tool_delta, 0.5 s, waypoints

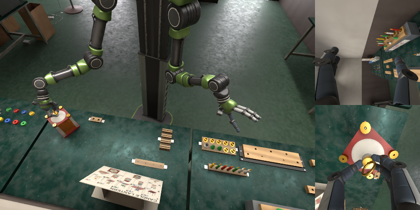R -683 960 603, 0 100 0, -8 0 100, 17, tips 0 -17 144, 12 17 146, -12 17 146. L 437 664 371, 60 14 -79, -8 99 12, 126, tips 0 75 145, 12 -74 147, -12 -74 147. Base. Camera 1176, 2 81 58, 100 -3 0

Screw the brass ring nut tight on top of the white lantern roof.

R501499493501499500486t500530484i500475488m500474488 L499500500500500500500 B500500500
